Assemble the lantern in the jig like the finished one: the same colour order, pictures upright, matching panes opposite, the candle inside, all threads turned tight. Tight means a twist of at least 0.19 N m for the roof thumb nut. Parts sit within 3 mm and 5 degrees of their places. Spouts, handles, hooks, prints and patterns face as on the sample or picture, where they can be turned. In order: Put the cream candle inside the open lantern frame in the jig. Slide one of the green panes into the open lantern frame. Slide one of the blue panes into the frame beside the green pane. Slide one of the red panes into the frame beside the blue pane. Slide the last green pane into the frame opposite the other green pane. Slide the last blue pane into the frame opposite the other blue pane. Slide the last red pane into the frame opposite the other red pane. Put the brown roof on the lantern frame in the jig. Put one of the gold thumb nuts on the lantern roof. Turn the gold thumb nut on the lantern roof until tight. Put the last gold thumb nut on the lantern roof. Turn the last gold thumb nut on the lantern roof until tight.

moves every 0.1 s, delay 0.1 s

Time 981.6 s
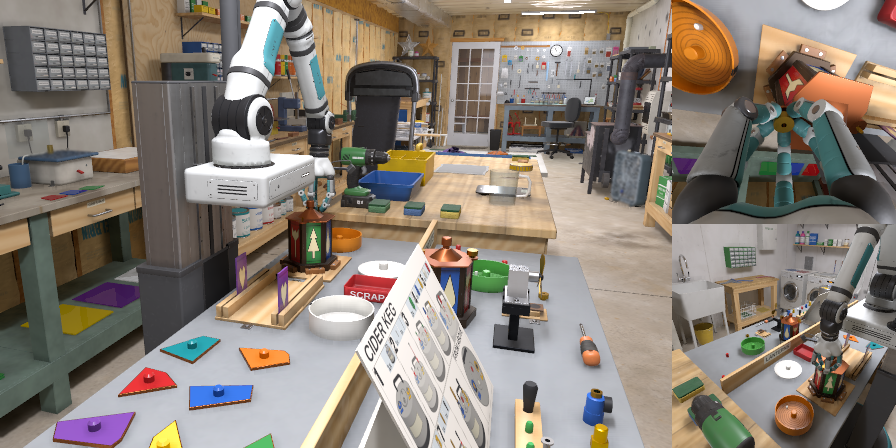C515 R487595656497599489417491445022t500480647i519494647m511514647r489516647l481494647e466447613

R500499499499517498500t500510495i484505492m492489492r510487492l516505492
R500499499498538496500t500508496i487504493m493491494r508489493l514504493
R500499499498549494500
R500499499498551494500t500508496i486505492m492491493r508488493l515503492
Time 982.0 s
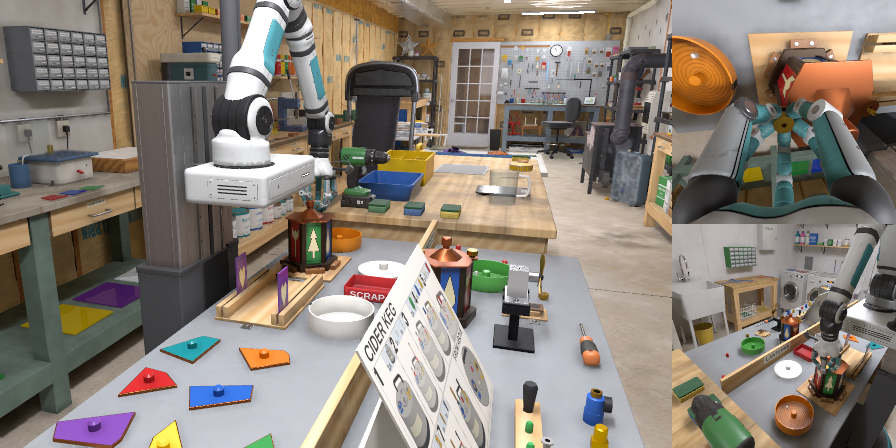C515 R487595656496599488402494480020t500482646i517494647m511513646r490515646l482495647e466447613

R500499498498551494500t500510495i484506491m490489492r509487492l517503491
R501499498498551494500t500511494i482506490m489488491r510486491l518504490
R501499498498551494500l518503490
R500499498498551494500m489489491
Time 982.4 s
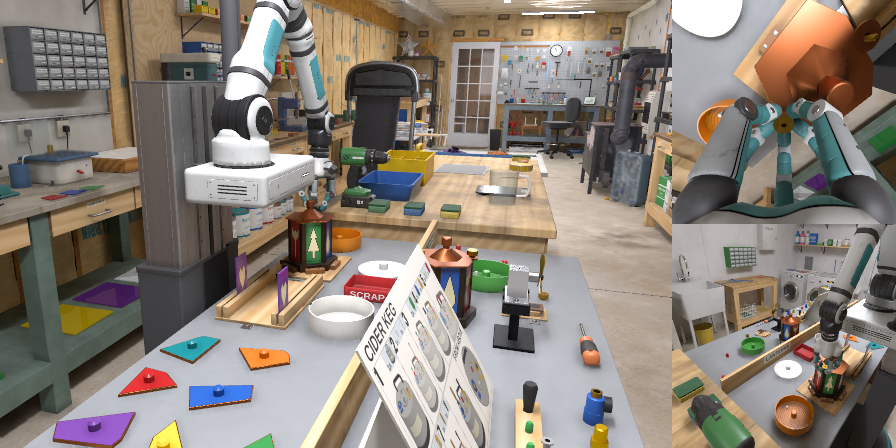C515 R487595657496599489416503554019t500482646i517494647m511513646r490514646l482495647e466447613

R500499498498551494500r509486491
R500499498497551494500
R500499498497551494500
R500499497497551494500
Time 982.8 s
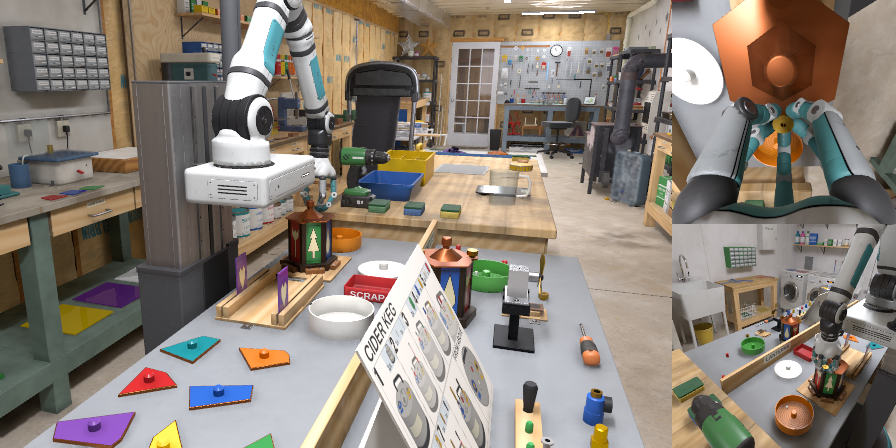C515 R487596657496599489478510597019t500481646i517494647m510512645r490514646l482495647e466447613

R500499497497551494500m490490493r509487492l519502490
R500499497497551494500
R500499497498551494500
R500499497498551494500
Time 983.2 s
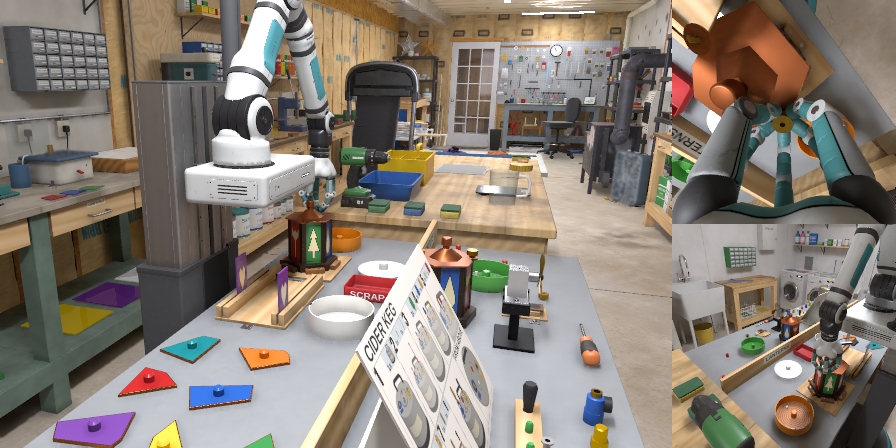C515 R488596657496599489561511578019t500481646i517494647m510512645r490514646l482495647e466447613

R499499497497551494500
R499499497497551494500t500512493i483507489m489491493l519501489
R499500497497551494500
R499500497497551495500m488492493r507485492l520499489
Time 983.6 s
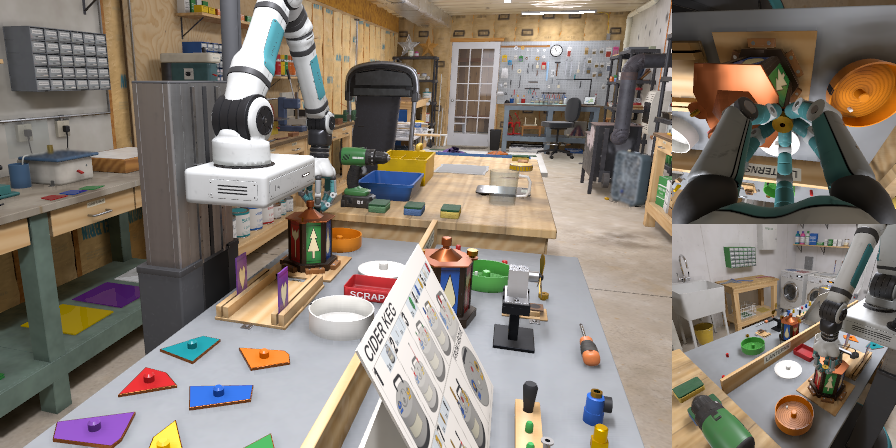C515 R488596657497599489597506523019t500482646i516493646m511512645r491515646l482496647e466447613

R499499497498551495500
R499499497498551494500
R499499498497551494500
R499499498497551494500t500511494i484507491m488492493r507485491l521498489
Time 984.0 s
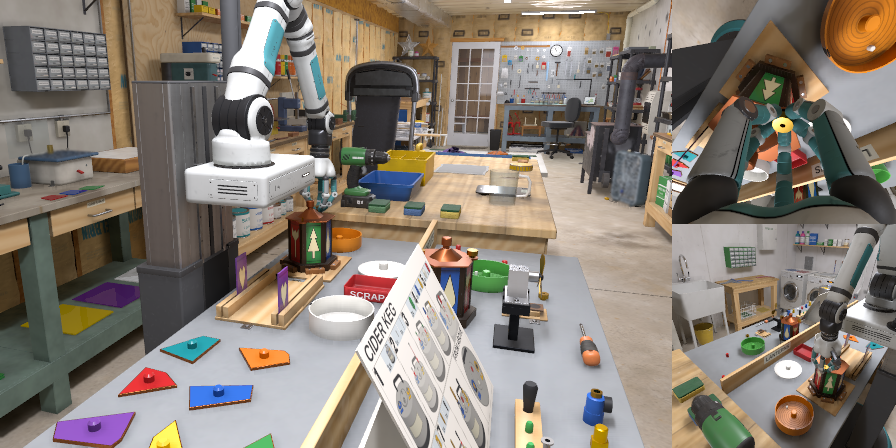C515 R488596657497599489586497449019t500482646i516494646m511512645r491515647l482495647e466447613

R499499498498552494500
R499499498498552494500i485510491m485494493r505484491l521496489
R499500498498552495500i487512492m482495492r503482490l519501489
R499500497498551495500i490515493m480497493r500479490
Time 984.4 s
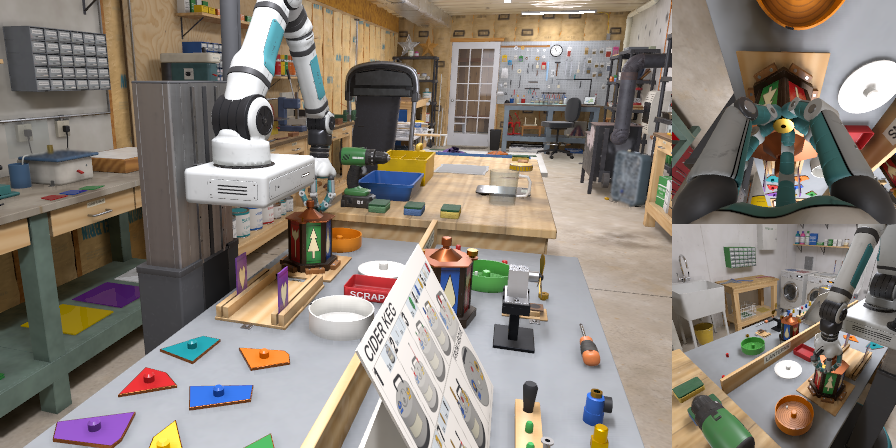C515 R488596657497599489525490404019t500483645i513490645m515509645r495517647l483494647e466447613

R499499497498535496500i492516493m479498492r498478490l521498489
R499499498499514498500i493519493r496477491l522495489
Rm484493491l522494488
hold
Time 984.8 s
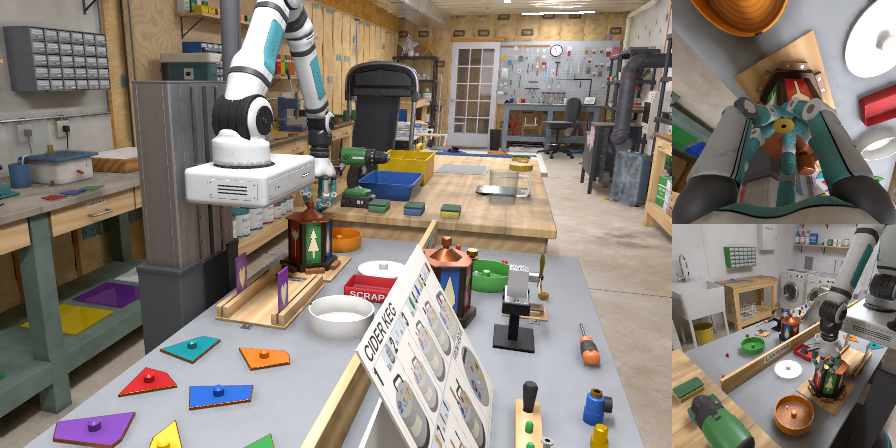C515 R488596657497599489485488402019t500483645i512489645m511513646r496517646l482496647e466447613

Rt500509495i491512493m487493492r501482491l519496490
Rt500504498i496505498m494497497r501493497l508499497
Rt500499500i499500500m500501500r499500500l500500501
Ri501500500m500501500r499501500l499500500
Rr498500500l499499500
Rt500500499i501501500m500501500r498500500
